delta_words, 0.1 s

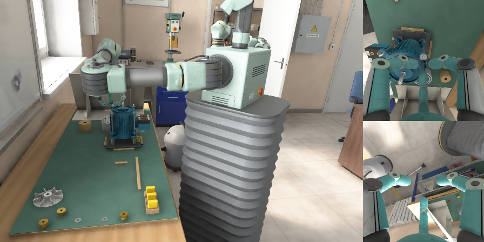R 218 260 1564, 0 100 0, -67 0 -75, 53, tips 0 -34 135, 30 17 136, -30 18 136. L -288 361 1077, 0 100 0, -69 0 -73, 22, tips 0 19 132, 17 -10 132, -16 -9 132. Base. Camera 576, 2 36 93, 100 -6 0

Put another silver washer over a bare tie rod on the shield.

R right 0 tipaway 0 open 1t500500500i500500500m500500500 L right 0 open 1t500500500i500500500m500500500 B501498513
